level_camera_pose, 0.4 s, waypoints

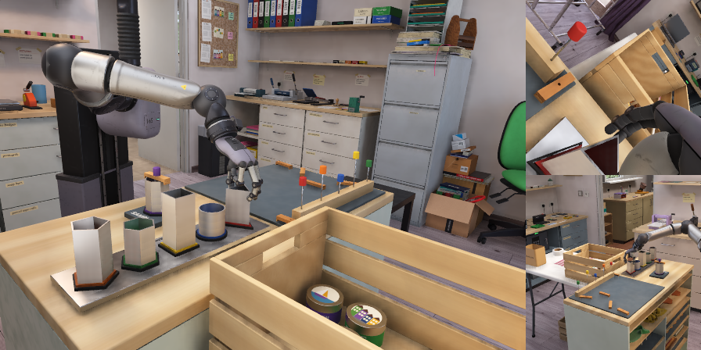R -32 252 721, -2 100 -2, 74 0 -67, 48, tips 12 9 104, 20 70 105, 5 70 105, -8 34 53. Base. Camera 340, 1 28 96, 100 -5 0
R492563430498600498574500433048t500500500i500500500m500500500r500500500 B500500500

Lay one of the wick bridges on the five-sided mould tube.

R492553432497600498576501435034t500506500i500494500m500494500r500499503
